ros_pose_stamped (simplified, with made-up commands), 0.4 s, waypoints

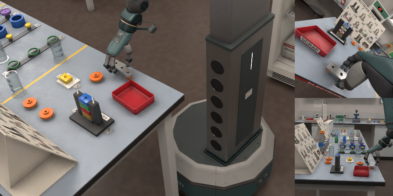R 97 423 887, 0 0 -100, 12 99 0, 38, tips 15 20 124, 21 73 126, 4 73 125. Base. Camera -850 1093 1826, 56 -46 -69, -70 -71 -10
pose: {position: {x: 0.0973, y: 0.4231, z: 0.8872}, orientation: {x: 0.061, y: 0.998, z: 0.001, w: 0.001}}
gripper: {position: 0.0382}
thumb: {thumb_x: 0.0150, thumb_y: 0.0199, thumb_z: 0.1245}
index: {index_x: 0.0214, index_y: 0.0734, index_z: 0.1257}
middle: {middle_x: 0.0041, middle_y: 0.0727, middle_z: 0.1251}
base: {forward: 0.0000, left: 0.0000, turn_left: 0.000}

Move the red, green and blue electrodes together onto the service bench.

pose: {position: {x: 0.0915, y: 0.4373, z: 0.9692}, orientation: {x: 0.052, y: 0.999, z: 0.002, w: 0.000}}
gripper: {position: 0.0438}
thumb: {thumb_x: 0.0149, thumb_y: 0.0175, thumb_z: 0.1245}
index: {index_x: 0.0214, index_y: 0.0764, index_z: 0.1258}
middle: {middle_x: 0.0041, middle_y: 0.0765, middle_z: 0.1251}
base: {forward: -0.0001, left: 0.0000, turn_left: 0.000}
